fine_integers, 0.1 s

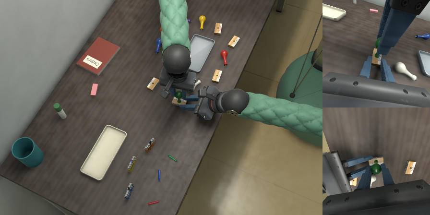R 640 -604 850, 1 0 -100, 11 -99 0, 27. L 641 -581 799, 0 -84 -55, -100 0 0, 24. Camera 1245 -333 2022, -40 -23 -88, -37 93 -8
64001,-60424,84994,31328,1723,94,2680,64089,-58056,79889,16158,-16237,8789,2401

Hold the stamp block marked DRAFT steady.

64041,-60406,84890,31343,1593,84,4180,64117,-58070,79889,16172,-16217,8788,144
